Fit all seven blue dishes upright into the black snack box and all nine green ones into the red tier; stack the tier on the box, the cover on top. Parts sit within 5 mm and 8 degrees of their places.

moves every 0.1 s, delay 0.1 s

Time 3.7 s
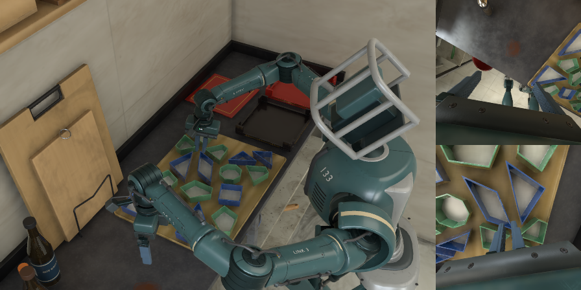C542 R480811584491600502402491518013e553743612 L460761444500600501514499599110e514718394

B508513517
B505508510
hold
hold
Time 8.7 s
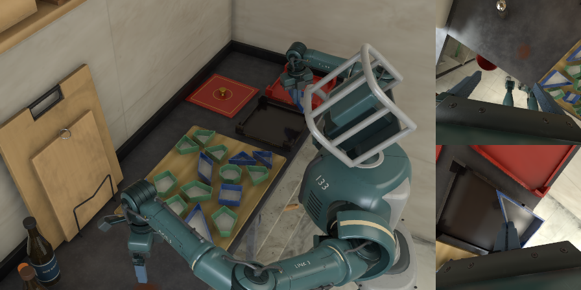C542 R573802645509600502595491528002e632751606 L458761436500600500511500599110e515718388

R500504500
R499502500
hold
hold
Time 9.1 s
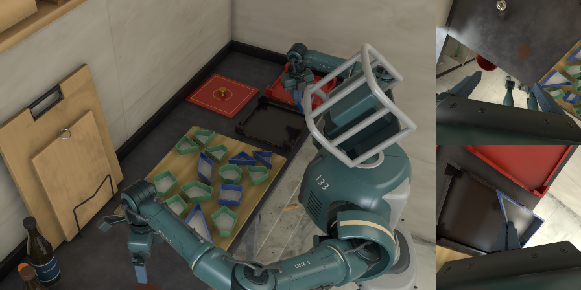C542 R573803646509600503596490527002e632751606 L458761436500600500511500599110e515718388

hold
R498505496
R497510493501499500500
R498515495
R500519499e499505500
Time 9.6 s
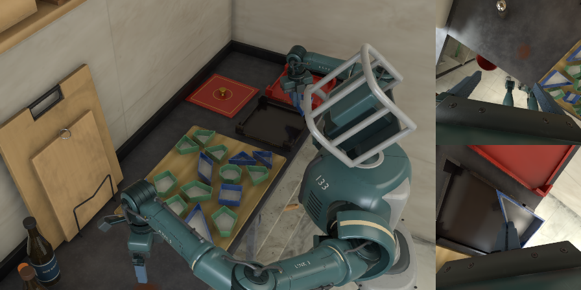C542 R573806644509600503595490528002e632751605 L458761436500600500511500599110e515718388

R500521500
R500521500
R500520500
R500519500
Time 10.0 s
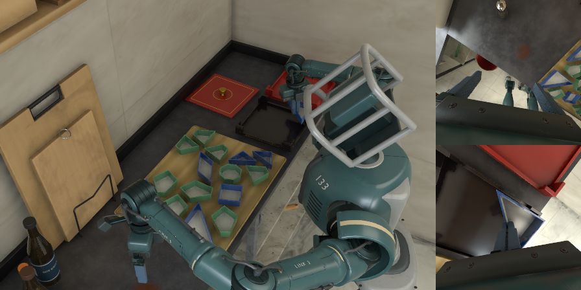C542 R572814644509600503595490528002e632752605 L458761436500600500511500599110e515718388

R500516500
R500512500
R501507500e499505500
Re501503499
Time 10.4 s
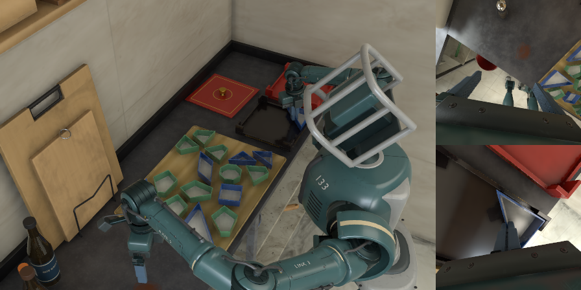C542 R572822644509600503595490528002e631752606 L458761436500600500511500599110e515718388

hold
hold
R500500500500500500511
hold
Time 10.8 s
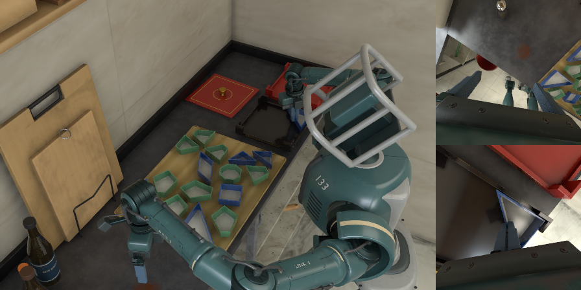C542 R572822644509600504595490528002e631753606 L458761436500600500511500599110e515718388

hold
hold
R500499500
R500495500
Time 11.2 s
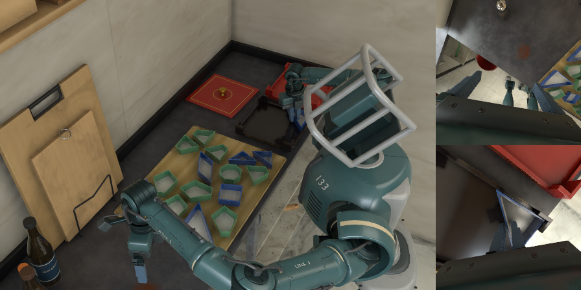C542 R572822644509600504595490528013e631752606 L458761436500600500511500599110e515718388

R500489499
R497479497500502500500
R493473493500504500500e498501501
R482479484500510500500
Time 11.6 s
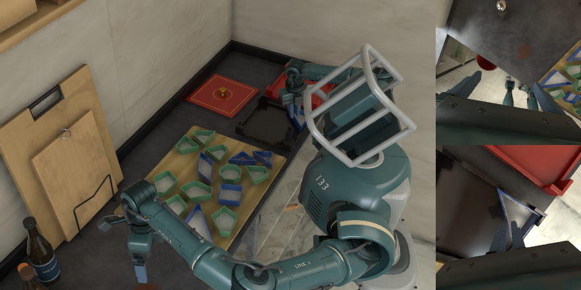C542 R572816643509600503596490526013e632752606 L458761436500600500511500599110e515718388

R471488473499517500500
R462495465499523500500
R457499460500526500500
R455501458500527500500e468498516
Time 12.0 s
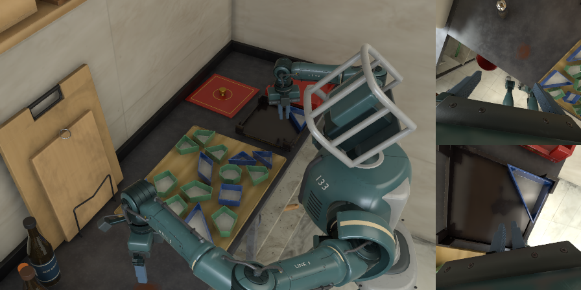C542 R556811628510600500599490495013e623751611 L458761436500600500511500599110e515718388

R455501457499528501500e465497515
R454500457499528501500e461493515
R455500458499527500500
R455500458499527500500
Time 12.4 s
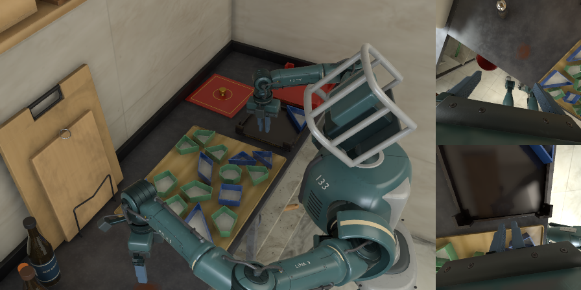C542 R536811610509599496589490456013e606748617 L458761436500600500511500599110e515718388

R457500459500527501500
R463503464500524501500
R470506472499518501500
R482508484499511501500
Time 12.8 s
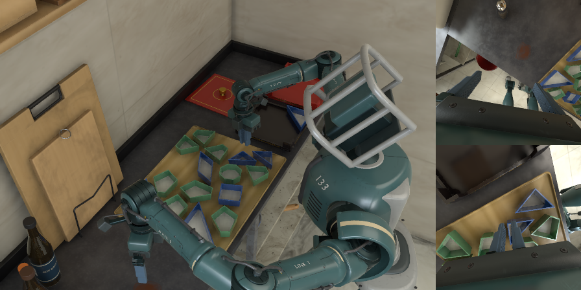C542 R522812596507600494571490431013e591744619 L458761436500600500511500599110e515718388

R492509494500505500500
R498507499500502500500
hold
hold
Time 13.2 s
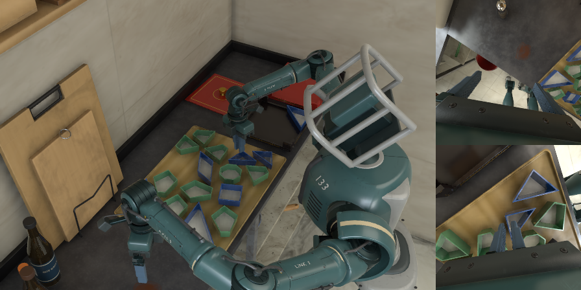C542 R518815593507600493566490425013e584743619 L458761436500600500511500599110e515718388

hold
R500500500
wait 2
R499503497
R497508495
R498515496
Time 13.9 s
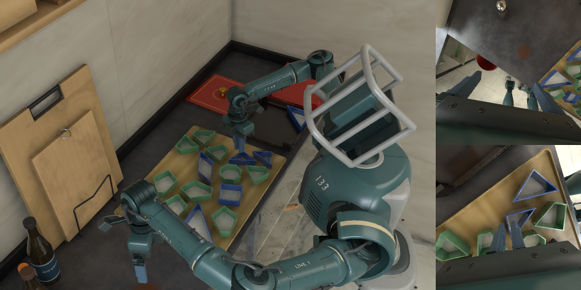C542 R518816592506600493566490425013e583743619 L458761436500600500511500599110e515718388

R499520499
R500517500
R500510500
R500504500
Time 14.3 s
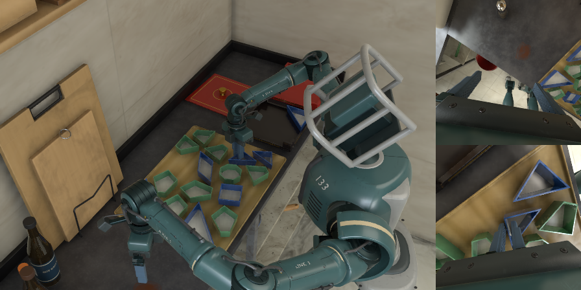C542 R517823592507600493566490425013e581744619 L458761436500600500511500599110e515718388

R500502500
hold
R500500500500500500487
hold
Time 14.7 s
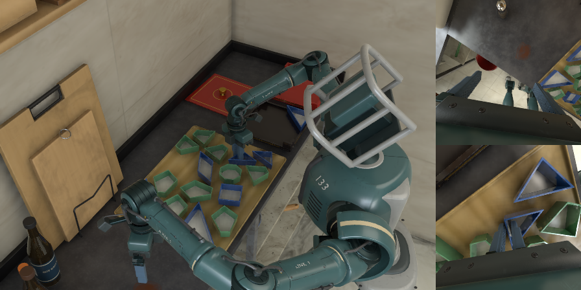C542 R517824592506600493566490425013e581744619 L458761436500600500511500599110e515718388

hold
hold
hold
hold
R500495500
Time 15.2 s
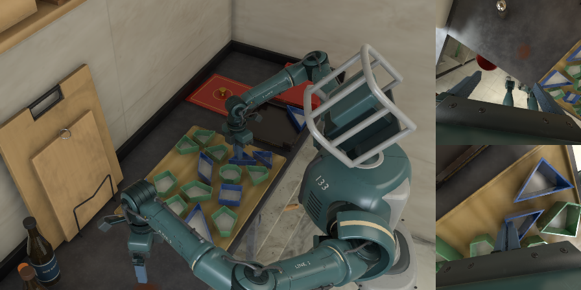C542 R517824592506600493566490425002e581744619 L458761436500600500511500599110e515718388

R500488500
R501478501500498500500
R504470505500496500500
R514469514500489500500
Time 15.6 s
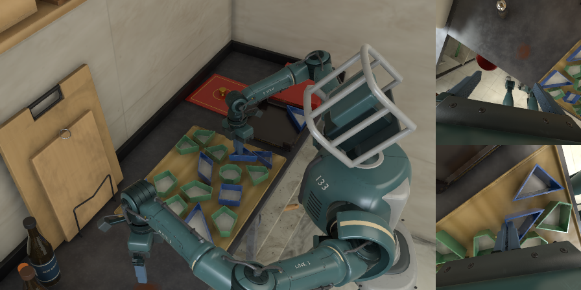C542 R518817592506600493567491427002e582744619 L458761436500600500511500599110e515718388

R524474525500481500500
R533485535500473500500
R538494541500468499500e543510494
R541499544501466499500e543513492
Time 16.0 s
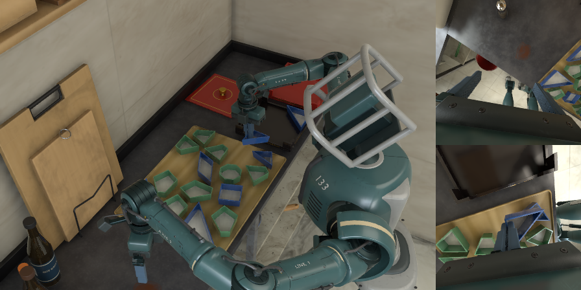C542 R531808606508600495590491457002e601746618 L458761436500600500511500599110e515718388

R542500545501465499500e543515489
R542501544501465499500
R539501543500466500500
R533503537500471500500
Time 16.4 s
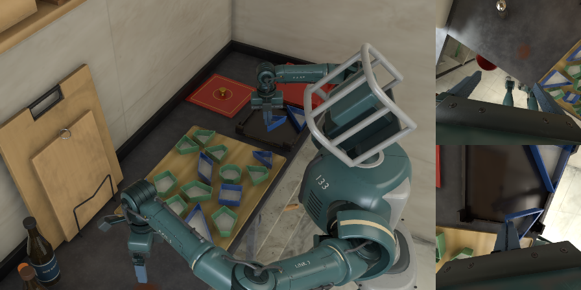C542 R547808623509600500600491500002e614751615 L458761436500600500511500599110e515718388

R525505527501478499500
R514508516501487499500
R505509506500494500500
R501507502
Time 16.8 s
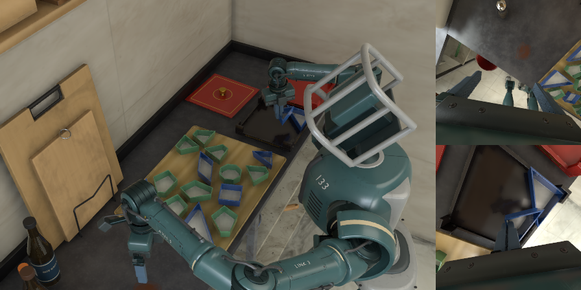C542 R556810633509600502596491527002e622752611 L458761436500600500511500599110e515718388

hold
R500501500
hold
hold
hold
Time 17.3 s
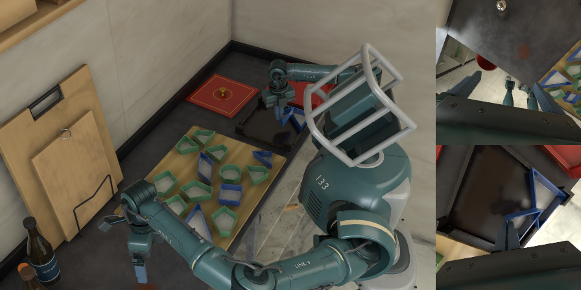C542 R556812633509600502596491528002e623752611 L458761436500600500511500599110e515718388

R500505500500499500500
R501511500e502503499
R501517501e499505500
R500521500e498502501
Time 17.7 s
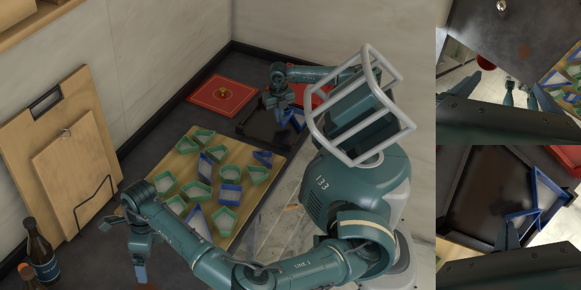C542 R556815633509600502595491529002e623752611 L458761436500600500511500599110e515718388

R499519500
R500514500
R500507500
hold
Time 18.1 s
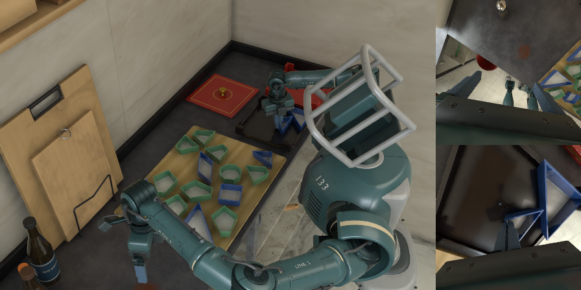C542 R556823633509600502595491529002e622752611 L458761436500600500511500599110e515718388

hold
R500501500500500501511
hold
R500500500
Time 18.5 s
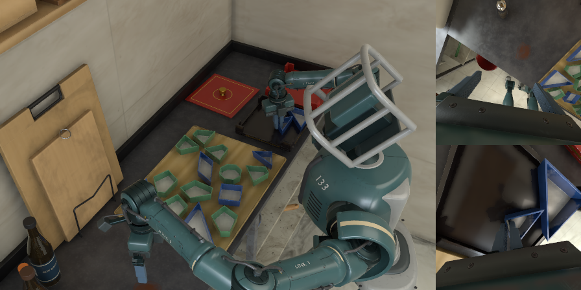C542 R556823633508600502595492529013e622752611 L458761436500600500511500599110e515718388

hold
R500497500
R500492500
R499483498
